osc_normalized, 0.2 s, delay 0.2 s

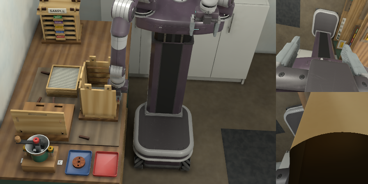R 375 -286 73, -18 1 -98, -1 -100 0, 4. L 274 87 413, 0 0 -100, 0 -100 0, 94. Base. Camera 1657 -195 1457, -69 0 -72, -3 100 3

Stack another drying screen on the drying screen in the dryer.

[-0.003, 0.007, 0.061, 0.000, 0.000, 0.000, 0.62, 0.000, 0.000, 0.000, 0.000, 0.000, 0.000, -1.00, 0.000, 0.000, 0.000]
